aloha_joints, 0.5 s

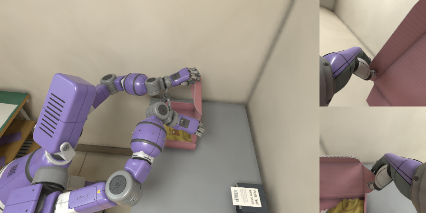R joints 148 2 -87 72 60 -81 110, 662 123 236, 34 40 -85, 87 -49 11, 32, tips 15 23 125, 21 70 126, 4 70 125, -13 71 122. L joints 116 64 -59 102 5 -47 59, 710 355 300, 85 29 -44, -47 7 -88, 0, tips 14 -39 123, 20 -51 125, 4 -54 125, -13 -58 121. Torso joints 242. Base. Camera 480 -444 1002, 4 67 -74, 100 -5 1
[2.017, 1.108, -1.026, 1.783, 0.081, -0.822, 1.029, 0.00, 0.014, -0.039, 0.123, 0.020, -0.051, 0.125, 0.004, -0.054, 0.125, -0.013, -0.058, 0.121, 2.592, 0.038, -1.518, 1.261, 1.052, -1.413, 1.923, 0.33, 0.015, 0.023, 0.125, 0.021, 0.070, 0.126, 0.004, 0.070, 0.125, -0.013, 0.071, 0.122, 0.242, 0.000, 0.000, 0.000]

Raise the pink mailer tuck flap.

[1.770, 1.104, -0.928, 1.806, -0.471, -0.798, 1.494, 0.00, 0.021, -0.064, 0.112, 0.019, -0.031, 0.114, 0.005, -0.045, 0.120, -0.012, -0.051, 0.118, 2.596, 0.034, -1.515, 1.251, 1.055, -1.414, 1.916, 0.33, 0.015, 0.023, 0.125, 0.021, 0.070, 0.126, 0.004, 0.069, 0.125, -0.013, 0.071, 0.122, 0.239, 0.000, 0.000, 0.000]
